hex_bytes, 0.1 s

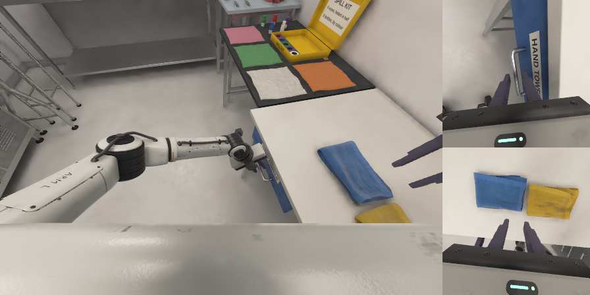R 428 335 146, 0 100 0, 19 0 -98, 40. L 168 643 306, 49 87 11, 84 -50 19, 32. Base. Head 0 57. Camera 1348, 0 84 54, 100 0 0

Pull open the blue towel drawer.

800800800800800800AFF7FF801830800800800BFF800800800800800
